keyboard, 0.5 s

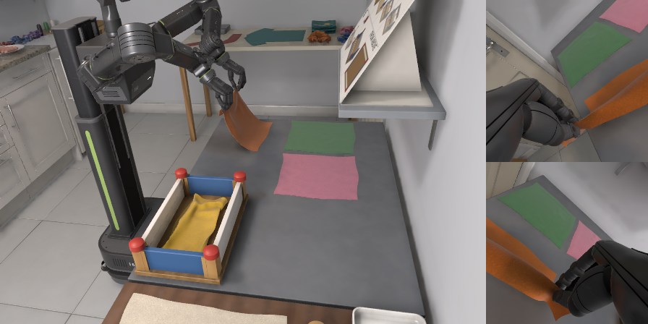R -102 559 1306, 0 100 0, 95 0 -31, 0, tips 14 28 103, 18 40 105, 3 38 105, -10 38 102, -23 40 92. L -62 557 1490, 0 100 0, -99 0 16, 0, tips 13 -33 105, 18 -43 106, 3 -44 105, -10 -39 102, -23 -40 92. Base. Camera 713, -4 52 85, 100 7 0

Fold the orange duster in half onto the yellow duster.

R> a7 r71 s1 L> a8 r72 w1 q1
